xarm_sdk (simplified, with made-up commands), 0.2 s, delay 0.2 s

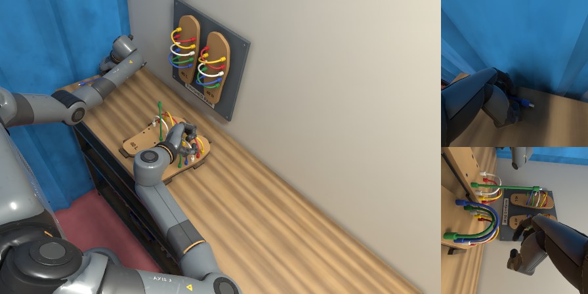R 552 -5 137, 84 -22 -50, 41 86 31, 8, tips 17 29 107, 26 64 109, 6 44 75, -13 41 67. L 573 610 0, 30 15 -94, 73 -67 13, 8, tips 17 -29 108, 25 -64 109, 6 -44 75, -13 -40 67. Base. Camera 166 -424 779, 51 42 -75, 75 -65 15
right.set_servo_cartesian([551.8, -5.4, 137.4, 148.2, 54.1, 127.9])
right.set_gripper_position(70)
right.move_thumb(17.2, 29.5, 107.3)
right.move_index(25.5, 63.9, 108.5)
right.move_middle(5.6, 43.8, 74.7)
right.move_ring(-13.1, 40.6, 66.6)
left.set_servo_cartesian([572.7, 609.5, -0.2, 172.4, -17.9, 49.7])
left.set_gripper_position(70)
left.move_thumb(17.2, -29.2, 107.9)
left.move_index(25.5, -63.6, 109.0)
left.move_middle(5.6, -43.6, 74.9)
left.move_ring(-13.1, -40.1, 66.8)
base.move(0.0, 0.0, 0.0)

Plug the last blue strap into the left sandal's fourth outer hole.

right.set_servo_cartesian([551.9, -5.4, 137.3, 148.2, 54.1, 127.9])
right.set_gripper_position(71)
right.move_thumb(17.1, 29.4, 107.3)
right.move_index(25.3, 63.8, 108.5)
right.move_middle(5.6, 43.8, 74.6)
right.move_ring(-13.3, 40.1, 66.6)
left.set_servo_cartesian([579.3, 599.8, 0.9, 171.5, -17.2, 33.1])
left.set_gripper_position(74)
left.move_thumb(17.3, -29.1, 108.0)
left.move_index(25.6, -63.9, 108.7)
left.move_middle(5.6, -43.3, 75.3)
left.move_ring(-13.1, -40.5, 67.4)
